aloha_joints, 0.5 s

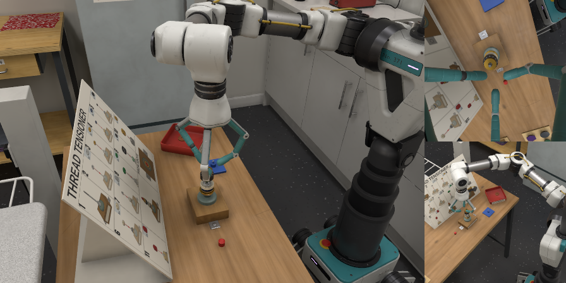R joints 106 21 -89 73 -82 97 117, 607 -11 128, 0 1 -100, -44 90 1, 32, tips 0 -22 167, 19 11 167, -19 11 167. Torso joints 272. Camera 867 518 640, -36 -73 -58, -90 44 1
[1.853, 0.367, -1.561, 1.278, -1.433, 1.684, 2.034, 0.18, 0.000, -0.022, 0.167, 0.019, 0.011, 0.167, -0.019, 0.011, 0.167, 0.272]

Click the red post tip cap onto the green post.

[1.782, 0.142, -1.599, 1.080, -1.477, 1.608, 2.125, 0.18, 0.000, -0.022, 0.167, 0.019, 0.011, 0.167, -0.019, 0.011, 0.167, 0.272]
